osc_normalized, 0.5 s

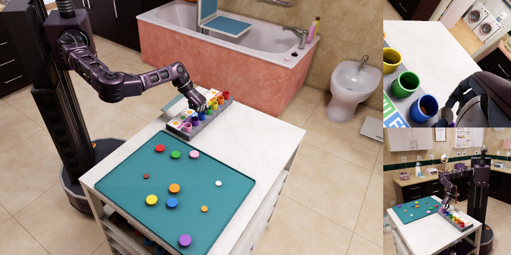R 549 -348 81, -1 0 -100, 83 -55 -1, 9, tips 15 24 90, 15 53 92, 5 37 56, -8 35 50, -18 34 46. Base. Camera 365 -1249 823, 13 73 -67, 99 -16 1

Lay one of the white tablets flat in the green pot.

[0.278, 0.218, -0.105, -0.008, 0.005, 0.038, 1.00, 0.001, 0.007, 0.000, -0.002, -0.012, -0.006, 0.000, 0.000, 0.000, 0.000, 0.000, 0.000, -0.001, 0.000, -0.007, 0.000, 0.000, 0.000]
